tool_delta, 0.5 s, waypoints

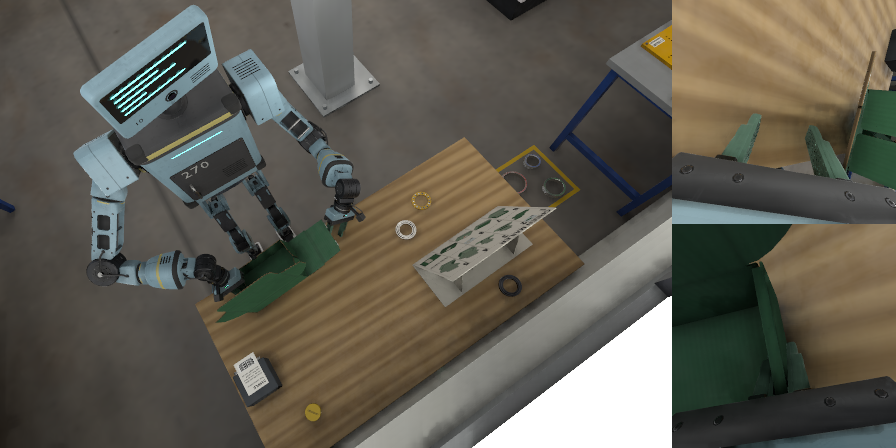R -441 1411 287, 46 84 -29, -83 28 -49, 9. L -108 1379 505, -29 78 -55, -70 -57 -43, 56. Base. Camera 1435, -7 93 37, 100 7 0

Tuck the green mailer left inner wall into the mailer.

R498495501476500486491 L500526506504494501500 B500501500
